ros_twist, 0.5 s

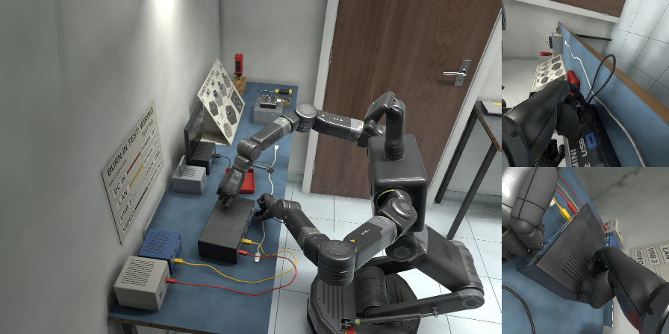R 643 108 81, 34 -4 -94, 12 99 0, 10, tips 17 29 104, 18 66 105, 6 43 73, -9 40 64, -22 40 58. L 523 107 36, 67 -7 -74, 11 99 1, 8, tips 18 -30 106, 18 -62 108, 7 -45 63, -10 -43 56, -22 -42 50. Base. Camera 414 1170 1112, 11 -78 -62, -99 -15 2

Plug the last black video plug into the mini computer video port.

right_twist: {linear: {x: 0.000, y: 0.000, z: 0.000}, angular: {x: 0.00, y: 0.00, z: 0.00}}
right_gripper: {position: 0.014}
right_thumb: {thumb_x: 0.000, thumb_y: 0.000, thumb_z: 0.000}
right_index: {index_x: 0.000, index_y: 0.000, index_z: 0.000}
right_middle: {middle_x: 0.000, middle_y: 0.000, middle_z: 0.000}
right_ring: {ring_x: 0.000, ring_y: 0.000, ring_z: 0.000}
right_little: {little_x: 0.000, little_y: 0.000, little_z: 0.000}
left_twist: {linear: {x: 0.007, y: 0.008, z: 0.001}, angular: {x: 0.00, y: 0.00, z: -0.01}}
left_gripper: {position: 0.000}
left_thumb: {thumb_x: 0.003, thumb_y: -0.015, thumb_z: -0.011}
left_index: {index_x: 0.004, index_y: 0.013, index_z: -0.012}
left_middle: {middle_x: 0.000, middle_y: 0.000, middle_z: 0.000}
left_ring: {ring_x: 0.000, ring_y: 0.000, ring_z: 0.000}
left_little: {little_x: 0.000, little_y: 0.000, little_z: 0.000}
cmd_vel: {linear: {x: 0.000, y: 0.000}, angular: {z: 0.000}}
